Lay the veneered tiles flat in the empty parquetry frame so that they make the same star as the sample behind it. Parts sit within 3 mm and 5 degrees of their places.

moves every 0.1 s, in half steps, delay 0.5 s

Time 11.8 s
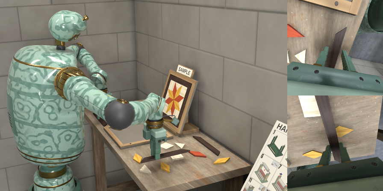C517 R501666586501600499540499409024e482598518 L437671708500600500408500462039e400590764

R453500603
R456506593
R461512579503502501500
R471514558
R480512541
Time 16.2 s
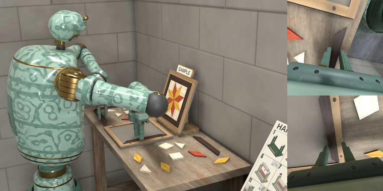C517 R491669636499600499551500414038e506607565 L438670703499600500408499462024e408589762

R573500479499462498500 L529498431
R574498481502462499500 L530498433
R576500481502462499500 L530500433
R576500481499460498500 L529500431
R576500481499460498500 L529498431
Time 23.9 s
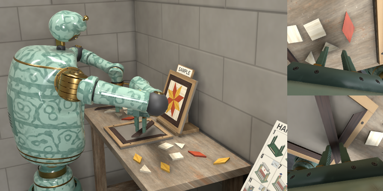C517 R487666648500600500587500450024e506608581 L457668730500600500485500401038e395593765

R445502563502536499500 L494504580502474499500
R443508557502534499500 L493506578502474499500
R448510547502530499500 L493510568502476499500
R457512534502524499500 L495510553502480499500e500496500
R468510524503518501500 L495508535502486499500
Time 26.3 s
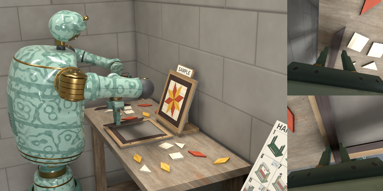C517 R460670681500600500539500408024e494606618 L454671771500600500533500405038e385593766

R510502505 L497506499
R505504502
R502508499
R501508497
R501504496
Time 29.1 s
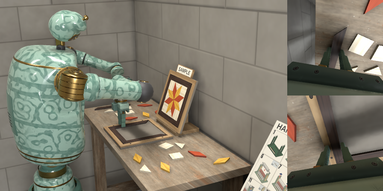C517 R466673683499600500538500408032e494608618 L454676771500600500533500405024e386594766

R522494410500464500500 L539480430500462500500
R523498406498464501500 L540490425500462500500
R525500405498464501500 L543494422498464501500
R522500404498464501500 L541498423498464501500
R522500404498464501500e510508399 L543500422500462500500
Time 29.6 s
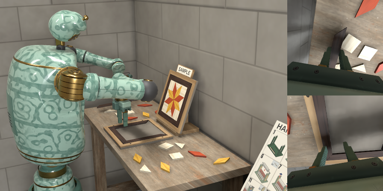C517 R468668672500600500556500417047e500607606 L459668763500600500552499415024e390593766

R522500404498464501500e503508398 L541500421500462500500
R522500404498464501500e496506394 L543498422500464500500
R524500403497462499500 L541498423498462501500
R522502404499464498500 L541498423497462499500
R523502406500464500500 L541498423499462498500
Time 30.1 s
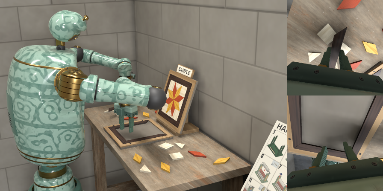C517 R474667648500600501580501440047e506608581 L469666744500600500578500437024e403595763

R522500404498464501500 L541500423500462500500
R522500404498464501500 L543500422500464500500e564508459
R523500406498464501500 L543500422500464500500
R523500406498464501500 L541498423499462498500
R521500406500464500500 L539502423499462498500
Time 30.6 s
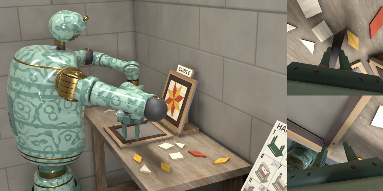C517 R480668623500600501595500469047e502608552 L481666723500600499594500467024e419598756

R523502406499464498500 L539506428500462500500
R523502408499464498500 L535512435500464500500
R521506413500466500500 L527514449497464499500
R518510424500468500500 L519512464499468498500
R514512440498472501500 L513508477500474500500
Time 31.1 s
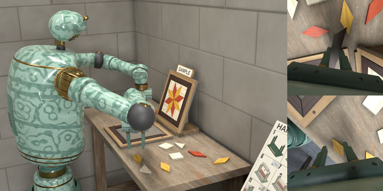C517 R486668598499600500600501501047e487603524 L492666703500600500600500501024e436602744

R510510456498480501500 L508504487500482500500
R504506475500488500500 L502502495499488498500
R501502489
L498500501
hold
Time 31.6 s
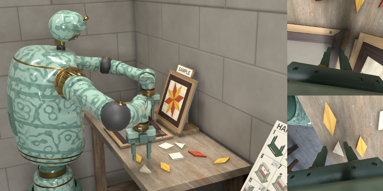C517 R492669576500600500595500532047e470594509 L499669689500600500595500532024e444606734

hold
hold
hold
hold
R500510500499502498500 L504502488501500502500
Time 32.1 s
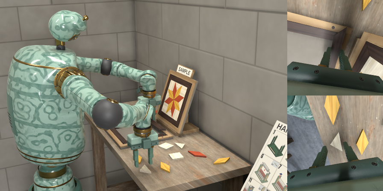C517 R493671571500600500592500539047e468593508 L500670688501600500592500539024e444607733

R501522502 L509504476503500503500
R501524502 L510504473
R500516500 L507502483
R498510501 L502506493
R498506501 L499508498
L497508499
L495504498
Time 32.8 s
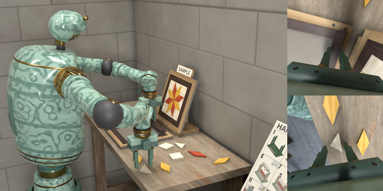C517 R493674572500600500593500538047e469594509 L502671685499600501592501539024e447607729

L495502498
L498502501
L501504502
L503502501
L503500501
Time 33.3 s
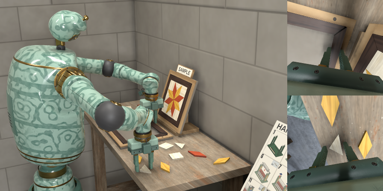C517 R493676572500600500593500538047e469595509 L502673683499600501592500539024e447608729

hold
hold
hold
hold
hold
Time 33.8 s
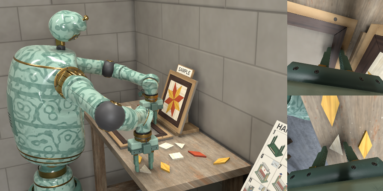C517 R493676572500600500593500538047e469595509 L502673683499600501592501539024e447608728

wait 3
R500500500500500500460 L501500502500500500514
R500500500500500500460 L501500502500500500508
R498500501500500500466
hold
R498492501 L497494499
R500480500 L497486499
R501470508 L494480508500500500530
R501468527 L489482523500502500500
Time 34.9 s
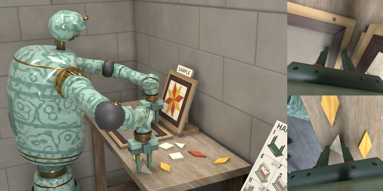C517 R493676572500600500593500538033e469595509 L502674684499600501592501538033e447608728

R503468552 L482486540500504500500
R506470574 L474490555500506500500
R506476591 L469490565500506500500
R506486604e585534583 L466492573500506500500
R506494610 L464496575500506500500
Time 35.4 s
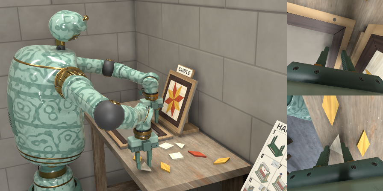C517 R493671574500600500593500538033e470595509 L501670686499600501593500538062e446607731

R507498614 L463500578500506500500
R506500612 L463500578500506500500
R506498612502498499500 L463498578500506500500
R506498612 L463498578500506500500
R507498614 L463498576500506500500
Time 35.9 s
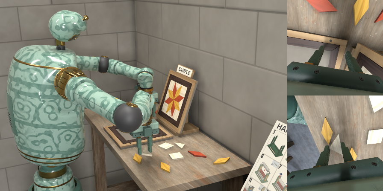C517 R495666595500600500593500538033e490603527 L494668701500600501594500533062e435604744

R506498612 L464500575500506500500
R506498612 L463500576500506500500
R508500611 L463500578500506500500
R508500611 L463498576500506500500
R506504606 L464500575500506500500
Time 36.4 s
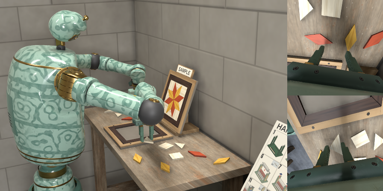C517 R497666625500600499592501538033e504608557 L485668721500600501596500528062e420602755

R506508593 L465502577500506500500
R506512574 L465506571501504502500
R505514553502498499500 L470510561501504502500
R503512535 L478512548500504500500
R502508518 L484508533500504500500
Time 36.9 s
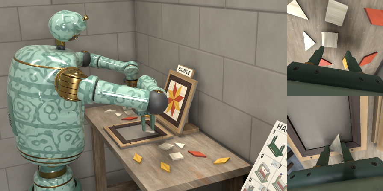C517 R499666655499600499592501538033e505608586 L475669741500600500597500522062e405600762

R501502508 L489504518
R501500502 L494502508
hold
hold
hold
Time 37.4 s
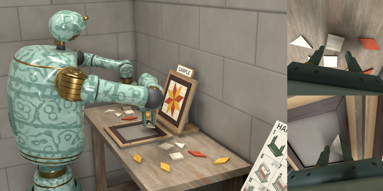C517 R500669670500600499592501539033e502610599 L468671758500600499598500518062e397599764

hold
hold
hold
L501498497
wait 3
R499502498 L497510499
R499506496500502500500 L496522499
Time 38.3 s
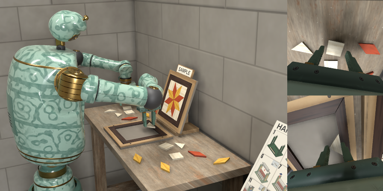C517 R500669671500600500592500539033e502610599 L467672759500600500598500517062e397600764

R499508496 L497522499
R499508498 L500516500502500499500
R500508500 L500510500
R498508501 L497506499
R500506500
hold
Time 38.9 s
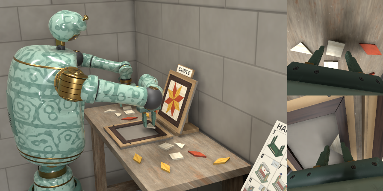C517 R500670671500600500592500538033e502611599 L467674759499600500598501517062e397601764

R502500499 L500500500
R500500500
hold
hold
hold
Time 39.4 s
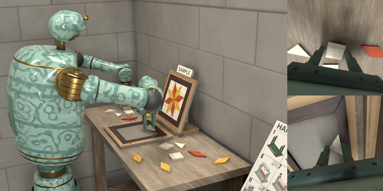C517 R500673671500600500592500538033e501612599 L467677759500600501598500517062e397602764

R500498500500500500514 L500498500500500500460
R500498500500500500508 L500498500500500500460
L497498499500500500460
L497498499500500500490
R499494498 L500492500500500500490
R499486498 L500480500500500500490
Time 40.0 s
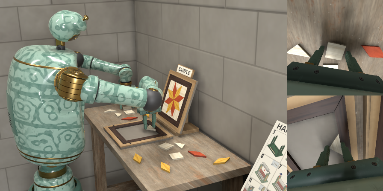C517 R500673671500600500592500538033e501612599 L467677759500600501598500517058e397602764

R503482490499500498521 L502470489
R507484472500502500500 L507466470500496500500
R517486450e513500451 L516466448500494500500
R525488432500504500500 L524466426500494500500e532486495
R530490420500504500500 L530472407498494501500
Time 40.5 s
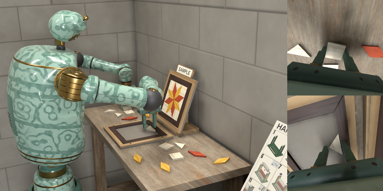C517 R501672671500600500592500538041e502611599 L467676759500600500598500517048e397601764

R532494413500504500500 L532484396498492501500
R534498408500504500500 L534496389498492501500
R534500406498504501500 L535500387500492500500
R534500406498504501500 L538498388500492500500
R534500406498504501500 L536498388499492498500
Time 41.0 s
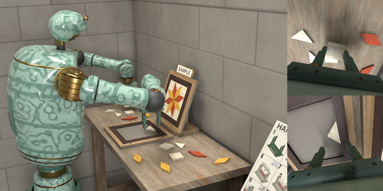C517 R505668657500600500593500536062e505610585 L472667744500600501598500522048e403598763

R534500406500504500500 L533500387497492499500
R534498408500504500500 L533500387498494501500
R534500408500504500500 L533504394500494500500
R534504408498504501500 L532510407499492498500
R532506413498506501500 L523514425499492498500
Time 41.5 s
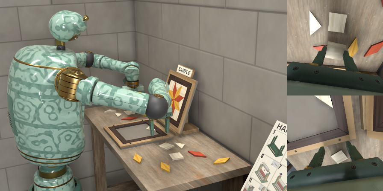C517 R513668635500600500594500533062e505609562 L480666718499600501596500529048e421602755

R527510425 L515514446499494498500
R522512440500504500500 L509512465500494500500
R515510457 L506508481
R507506477 L504502492499498498500
R503502490
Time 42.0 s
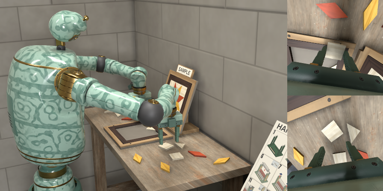C517 R523668611500600500596500530062e498607542 L489668691500600500594500535048e438606740

hold
hold
hold
hold
hold
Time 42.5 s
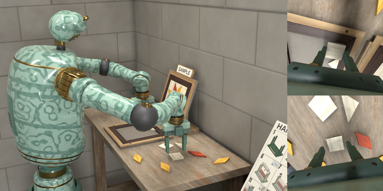C517 R527671599500600500596500527062e494607535 L491670684500600500592500539048e441608737

hold
L498500501
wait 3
R498510501 L495502498501500502500
R500522500500502500500 L492506494
R499524498 L494508496
R497516499 L497508497
R498510501 L499508498
R498506501 L500506500
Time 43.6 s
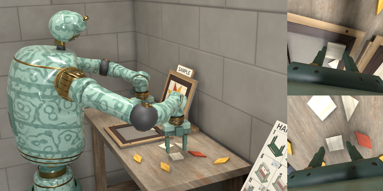C517 R527671599500600500596500527062e495607535 L491670684500600500592500539048e441608737

L504504505
R500500500 L504502507
R500500500 L502500506
hold
L501500502502500499500
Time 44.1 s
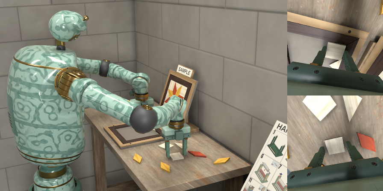C517 R527676599500600500596500526062e494609536 L490673684500600501592500539048e441610736

hold
hold
L499498503
hold
hold
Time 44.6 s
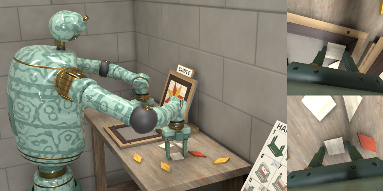C517 R527676599500600500596500526062e494609536 L491673684500600500592500539048e441610736

R498498501500500500460 L499500503500500500515
R498498501500500500460 L499500503500500500508
R500498500500500500460
R500500500500500500490
R499498498500500500490 L499496498
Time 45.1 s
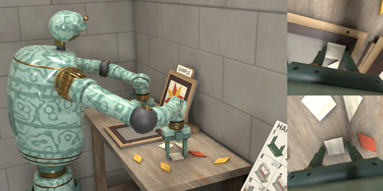C517 R527676599500600500596500526062e494609536 L491673684500600501592500539048e441610736

R497486499500500500490 L499490498
R498474501 L498482501500502500506
R495474510 L495484510500512500500
R492478520500498500500 L490490520500524500500
R488478532498496501500 L488492532500532500500
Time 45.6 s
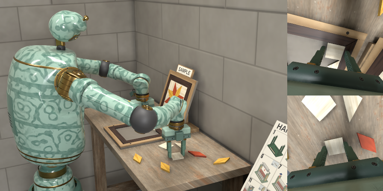C517 R527676599500600500596500526048e494609536 L491673685500600501592500539056e441610736

R484474541 L484490541500538500500
R479476549500496500500 L482490546500540500500
R476480555 L481494549500540500500
R477488556500496500500 L481496551500538500500
R477494556500496500500 L480498553500538500500
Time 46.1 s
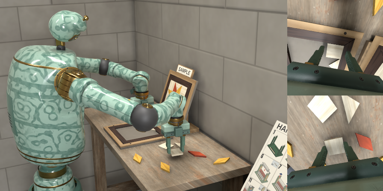C517 R526671601500600500596500527048e496607538 L490670688500600501596500528062e439607740

R477496556 L480498553502540499500
R475498557500498500500 L479498551502540499500
R476498559502496499500 L481498551500538500500
R476498559502496499500 L480498553500538500500
R477498556500496500500 L479498551500538500500
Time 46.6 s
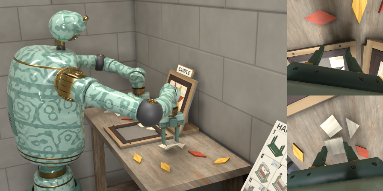C517 R521666615500600499595500530048e501607548 L485669700500600500600500493062e431602749

R475500557500496500500 L479498551500540500500
R476500559 L481500551501540502500
R476500559502496499500 L482500553503540501500
R477504556 L481500551502538499500
R477508556500496500500 L479502551500538500500
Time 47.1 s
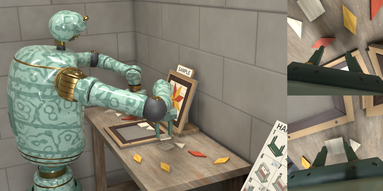C517 R514666632500600500594500533048e505608561 L480668715501600500589499454062e421598756

R478510552500496500500 L479504551500540500500e467486513
R481510544 L481506551500540500500e470486512
R488510532502498499500 L483508544502536499500
R491508522 L485510537500532500500
R494504513502498499500 L490506527500524500500
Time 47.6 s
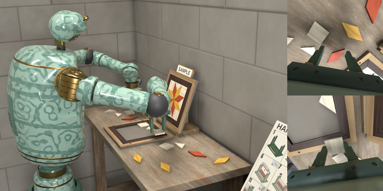C517 R509667646500600500593500536048e506609576 L476669727500600500570500428062e412596760

R496502506500498500500 L491504518500516500500
L494502508502508499500
hold
hold
L500498500
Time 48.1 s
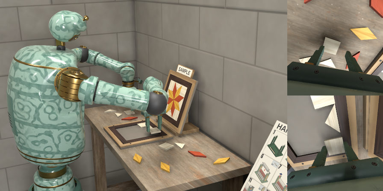C517 R505669655500600500592500538048e505611584 L471671739500600500543500410062e406594763

hold
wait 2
R494504500 L500510500
R489506499500502500500 L500522500
R492508501 L500524500
R497506499 L498516501
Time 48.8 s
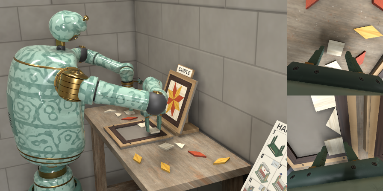C517 R505670656500600500592500539048e505611584 L471671741500600500538500407062e405594763

R499508498 L498510501
R500506500 L500506500
R504504501
R506502500
R506500498
hold
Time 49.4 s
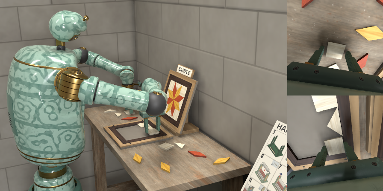C517 R504672656500600500592500538048e505612584 L471676741500600500538500407062e406596762

hold
hold
hold
R498500501500500500514 L497498499499500503460
R498500501500500500508 L498498501499500503460
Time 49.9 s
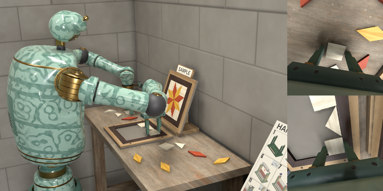C517 R505673656500600500592500538048e504613584 L471677741500600500538500407062e406596762

L500500500500500500460
L499500498500500500490
R499494498 L499492498500500500490
R499486498 L500480500500500500490
R497482491500498500491 L499470490
R492484477500496500500 L495468474
R488486460500494500500 L495468453
